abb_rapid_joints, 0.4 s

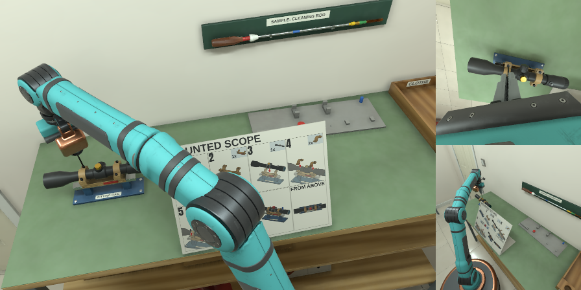R joints -44 19 67 0 93 -162, 627 550 1034, 0 0 -100, 44 -90 0, 4. Base. Camera -147 204 1757, 70 -6 -72, -15 -99 -7
MoveAbsJ [-44.2,19.5,67.2,0.0,93.1,-161.6], vmax, fine, tool0;
g_MoveTo 3.6;
Set_base [0.0,0.0,0.0];

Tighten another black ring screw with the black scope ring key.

MoveAbsJ [-44.3,19.5,67.8,-0.1,92.6,-162.4], vmax, fine, tool0;
g_MoveTo 4.4;
Set_base [0.0,-0.2,0.0];
